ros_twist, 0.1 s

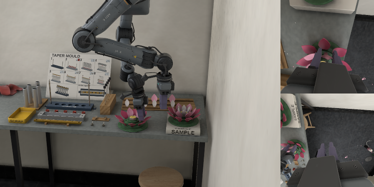R 140 -250 242, 0 0 -100, 0 -100 0, 15. L 79 31 65, 17 7 -98, -30 -95 -12, 37. Base. Camera -158 -1797 898, 11 93 -36, 99 -12 1

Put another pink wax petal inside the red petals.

right_twist: {linear: {x: 0.000, y: 0.000, z: 0.000}, angular: {x: 0.00, y: 0.00, z: 0.00}}
right_gripper: {position: 0.015}
left_twist: {linear: {x: 0.009, y: 0.006, z: -0.010}, angular: {x: -0.18, y: 0.29, z: 0.09}}
left_gripper: {position: 0.033}
cmd_vel: {linear: {x: 0.000, y: 0.000}, angular: {z: 0.00}}
